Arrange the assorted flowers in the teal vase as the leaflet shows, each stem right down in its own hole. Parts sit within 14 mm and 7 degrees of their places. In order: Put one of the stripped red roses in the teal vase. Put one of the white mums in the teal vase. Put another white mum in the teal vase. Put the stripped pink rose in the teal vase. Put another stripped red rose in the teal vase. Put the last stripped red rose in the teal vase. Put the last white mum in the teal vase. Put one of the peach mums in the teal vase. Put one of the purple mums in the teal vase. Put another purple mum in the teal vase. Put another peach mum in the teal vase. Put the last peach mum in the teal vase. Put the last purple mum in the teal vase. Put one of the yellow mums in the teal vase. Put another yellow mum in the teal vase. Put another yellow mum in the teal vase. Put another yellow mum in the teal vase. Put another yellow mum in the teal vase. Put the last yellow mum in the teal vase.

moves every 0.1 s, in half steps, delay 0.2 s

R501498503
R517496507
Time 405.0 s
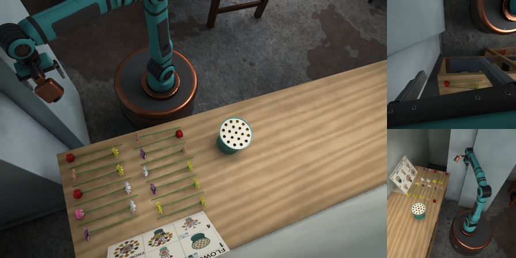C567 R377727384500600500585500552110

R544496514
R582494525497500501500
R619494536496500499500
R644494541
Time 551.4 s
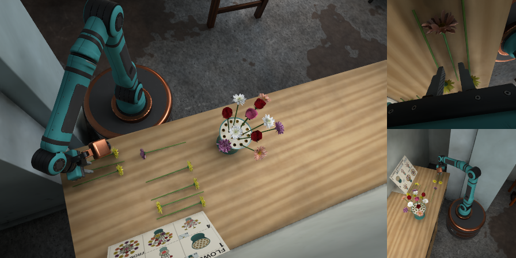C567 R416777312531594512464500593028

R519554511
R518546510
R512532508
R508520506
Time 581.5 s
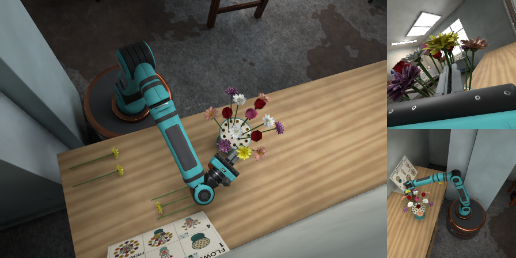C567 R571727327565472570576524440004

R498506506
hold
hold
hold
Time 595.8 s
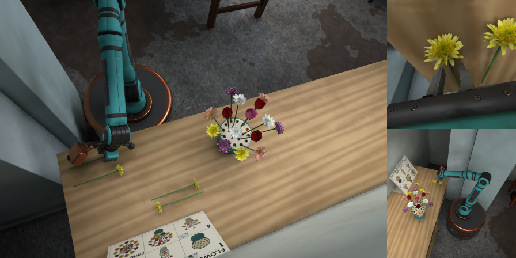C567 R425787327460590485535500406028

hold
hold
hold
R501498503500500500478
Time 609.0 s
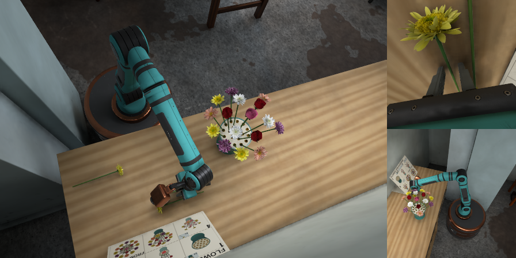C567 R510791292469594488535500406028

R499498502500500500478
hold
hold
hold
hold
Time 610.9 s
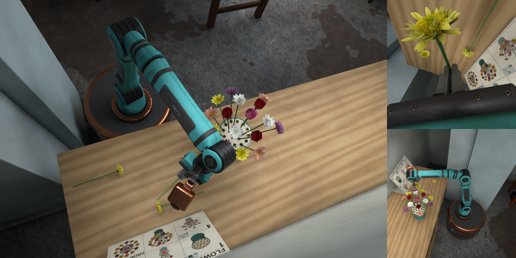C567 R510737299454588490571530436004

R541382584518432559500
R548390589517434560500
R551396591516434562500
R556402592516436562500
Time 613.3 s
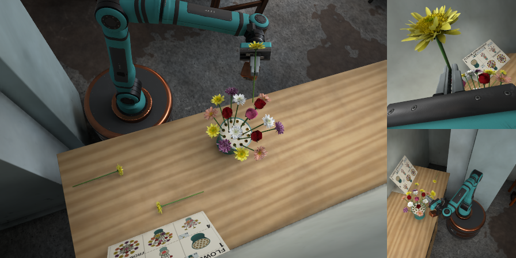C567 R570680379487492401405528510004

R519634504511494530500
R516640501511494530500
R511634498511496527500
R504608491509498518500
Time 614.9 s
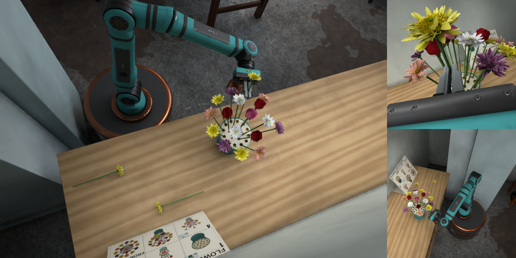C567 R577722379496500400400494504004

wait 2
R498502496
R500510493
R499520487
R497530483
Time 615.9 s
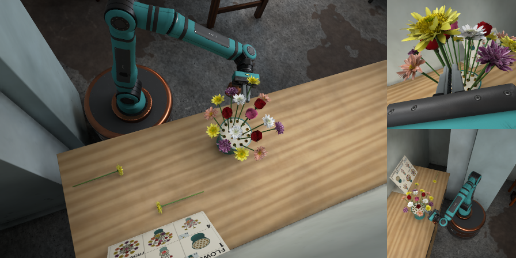C567 R577726377496500400400494504004

R493542478
R496528485
R496514492
hold
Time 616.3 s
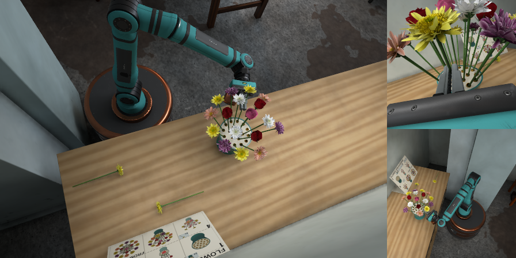C567 R576736372496500400400494504004

hold
hold
R497498501500500500524
hold
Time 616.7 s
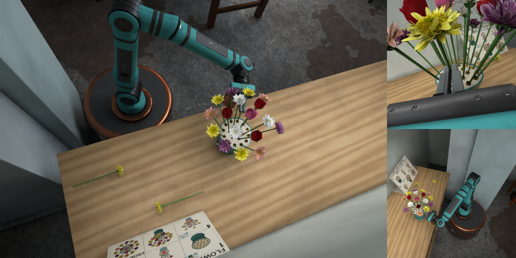C567 R576739371496500400400494504004

hold
hold
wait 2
R498502528
R494510551501500498500
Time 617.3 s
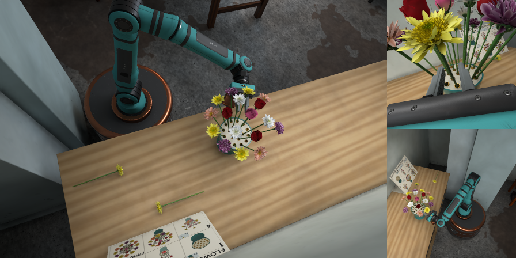C567 R576739370496500400400493504028

R466526564512500494500
R428542555524502487500
R385552525537504482500
R359558497546506476500
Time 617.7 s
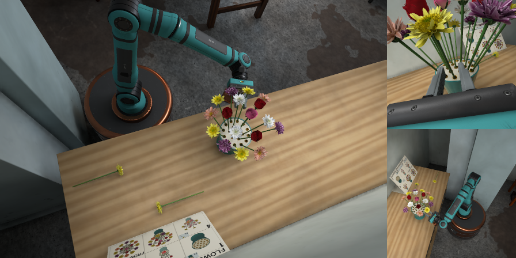C567 R575741377496501400400494504028

R345556468553508473500
R342554451555510470500
R347550440556514468500
R354548433556516468500
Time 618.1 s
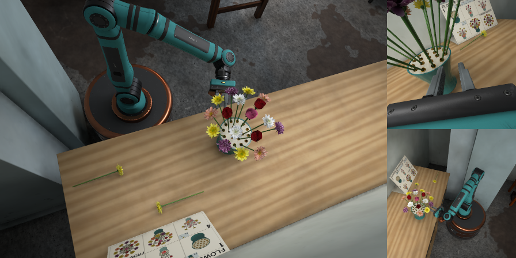C567 R555750378495524403400505506028

R369542429552518470500
R385536428548518473500
R405528427544520475500
R421522424543520476500
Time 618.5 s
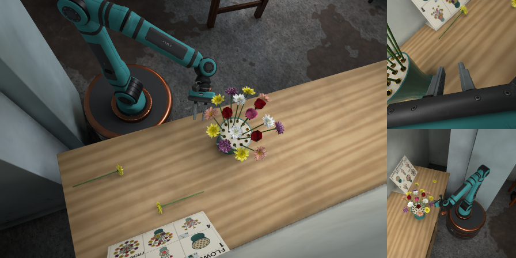C567 R529759365495557418404520520028

R435518418539522478500
R444516412539524478500
R450514407538526480500
R455514400539526478500
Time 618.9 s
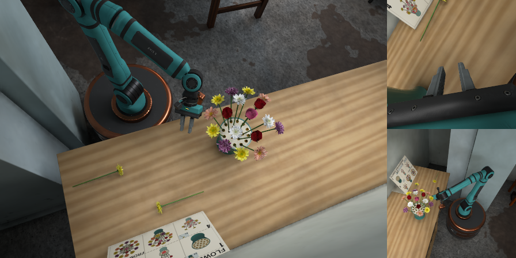C567 R516763352495576435410526537028

R459514391540528477500
R463516382541530475500
R468516371544532472500
R473518360546534469500
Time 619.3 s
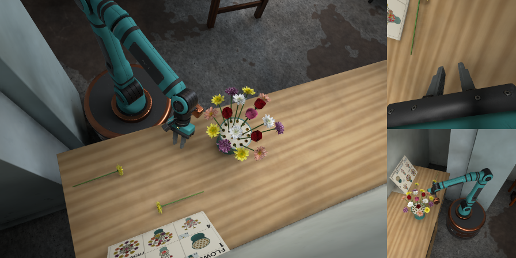C567 R509766336497589455421525556028

R480516350551534465500
R486514344552536463500
R493512342553536459500
R501512345554536457500
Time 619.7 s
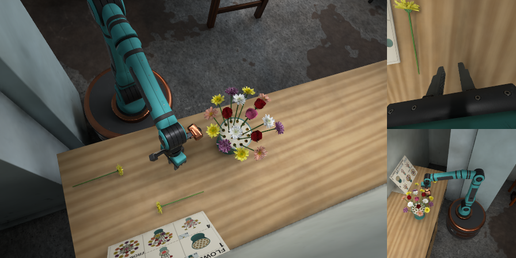C567 R505769316506597477435521573028

R505514355551532458500
R511518376543528462500
R515526415531520473500
R517530454519512484500
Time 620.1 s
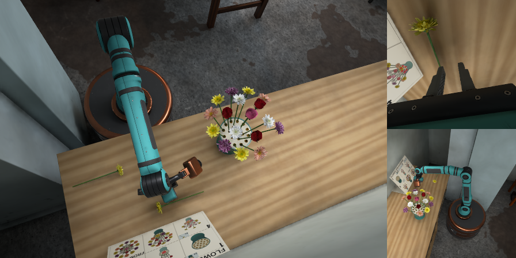C567 R505772288530595507457506590028

R514524483
R509514497502502497500
hold
hold
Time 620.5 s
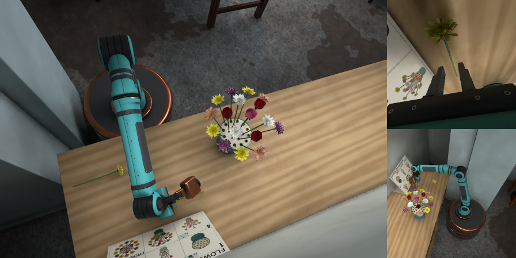C567 R507776279540590516464500593028

hold
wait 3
R502498504
hold
hold
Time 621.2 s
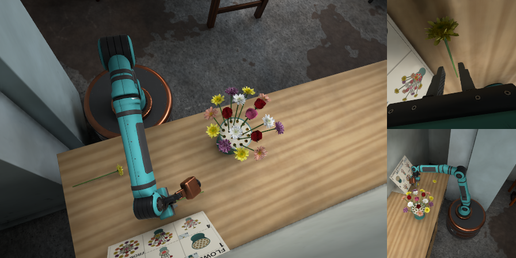C567 R507777279540590515464500593028

hold
R502496501
hold
R503498502
R507510505
R512526508
R519544511
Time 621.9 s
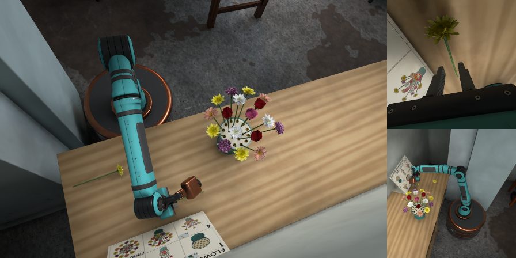C567 R508777279540590515464500593028

R525554513
R525554513
R522546510
R516532509
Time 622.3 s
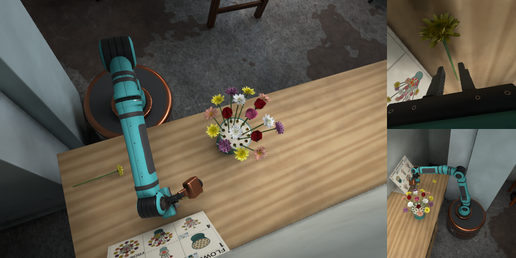C567 R510783280540590515464500593028

R510520507
hold
hold
hold
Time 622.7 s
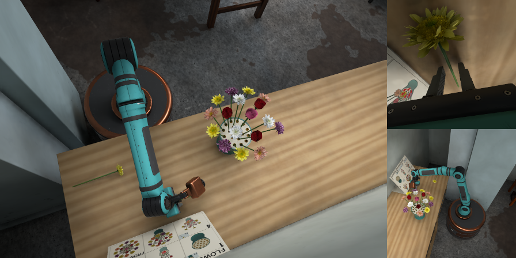C567 R513790281540590515464500593028

hold
R502498501500500500478
hold
hold
hold
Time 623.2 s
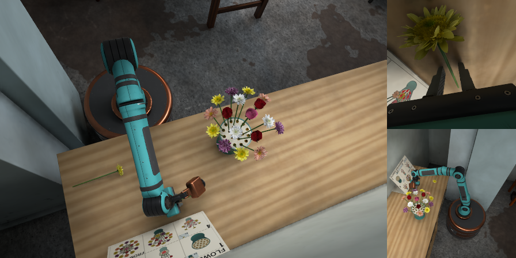C567 R514790282540590515464500593025

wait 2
R499468502
R496436502
R489392502493502500500
R479362502486502500500
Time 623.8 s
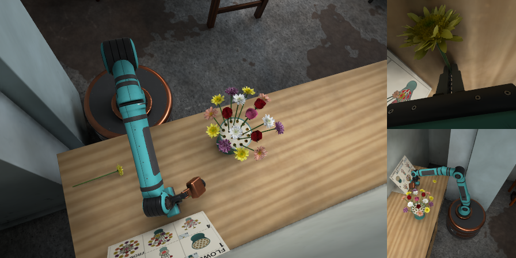C567 R514790281540590516464500593004

R469338503478504500500
R459328503474504499500
R453324504471504499500
R451324505468504500500
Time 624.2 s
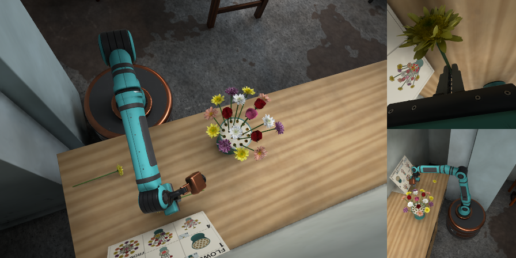C567 R511770281541591509465506594004

R449324504468506500500
R447322502468506500500
R447322502468506500500
R449324504468506500500
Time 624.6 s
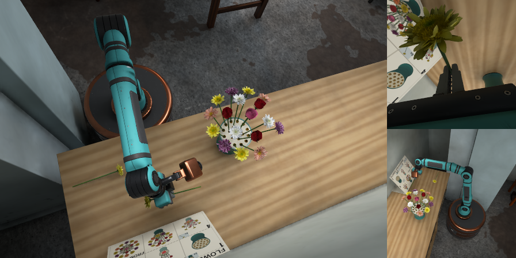C567 R503741282541591493468521592004

R452336506468506500500
R458354505471506499500
R467384506477504501500
R476412503483504500500
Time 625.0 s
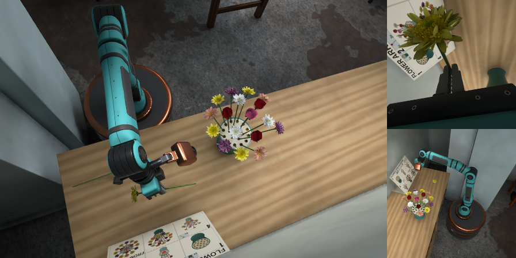C567 R496716282541589478471535589004

R485446504
R492472502
hold
R499496502
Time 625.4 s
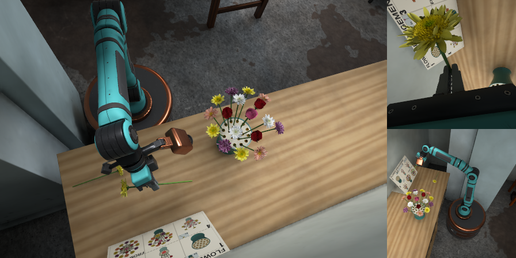C567 R490697282540585466473547584004

hold
hold
B500502500
B501507500
B503515500
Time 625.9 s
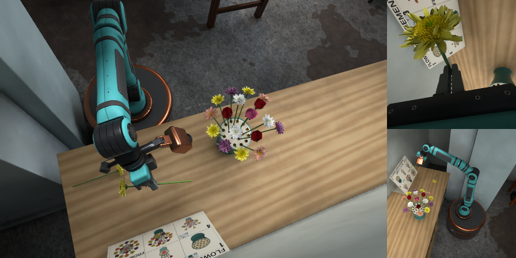C567 R489696282540585465473547584004

B505524500
B507532501
B508540501
B509546501
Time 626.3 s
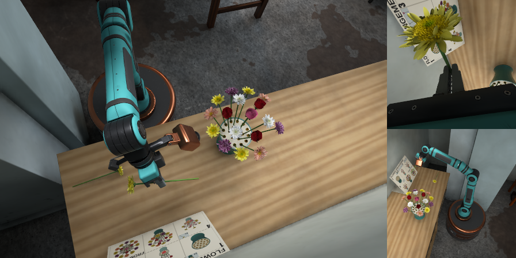C567 R497696285540585465473547584004

B510552501
B511557501
B512562501
B513565501
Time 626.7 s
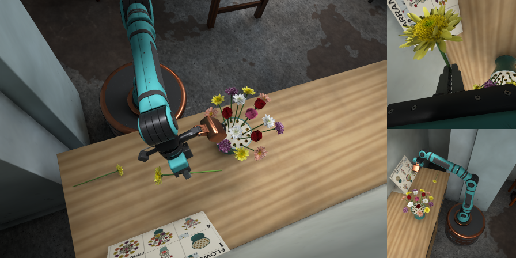C567 R517696292540585465473547584004

B514567501
B514569501
B514570501
B513569501
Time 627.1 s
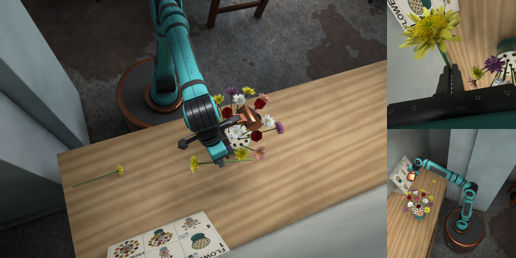C567 R545696303540585465473547584004

B513567501
B513564501
B512561501
B511556501
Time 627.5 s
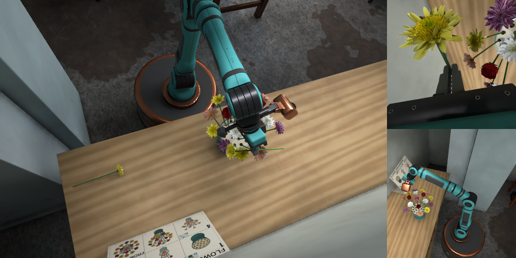C567 R574696314540585465472547584004

B510551501
B509544501
B508538501
B506530500
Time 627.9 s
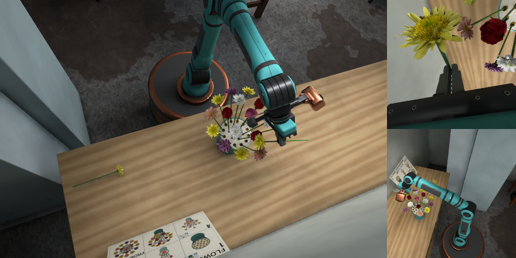C567 R598696323540585465472547584004

B504523500
B503514500
B501506500
hold
